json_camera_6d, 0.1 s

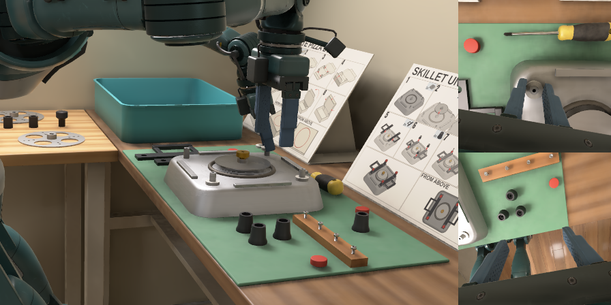R 68 -32 1070, -6 97 25, 36 26 -90, 80. L 84 -20 1507, 23 93 28, 12 26 -96, 25. Base. Camera 1241, 6 -97 -25
{"right": {"position": [0.068, -0.032, 1.070], "rotation": [0.932, -0.036, 0.361, 0.357, 0.259, -0.897], "gripper": 0.080}, "left": {"position": [0.084, -0.020, 1.507], "rotation": [0.966, -0.254, 0.054, 0.122, 0.259, -0.958], "gripper": 0.025}, "base": [0.000, 0.000, 0.000]}

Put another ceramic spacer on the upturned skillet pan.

{"right": {"position": [0.068, -0.032, 1.070], "rotation": [0.932, -0.036, 0.361, 0.358, 0.259, -0.897], "gripper": 0.080}, "left": {"position": [0.083, -0.010, 1.510], "rotation": [0.966, -0.254, 0.054, 0.122, 0.260, -0.958], "gripper": 0.000}, "base": [0.000, 0.000, 0.000]}
